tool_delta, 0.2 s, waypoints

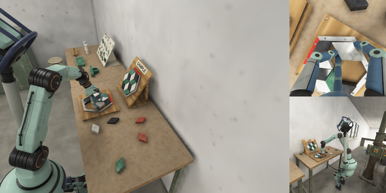R -315 803 906, 43 90 -9, -83 35 -44, 33, tips 0 -8 145, 47 27 146, -8 6 146. Base. Camera 871, 2 63 77, 100 -3 0

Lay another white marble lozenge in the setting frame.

R499500504498502502485t500502499i490494499m505500498 B500500500
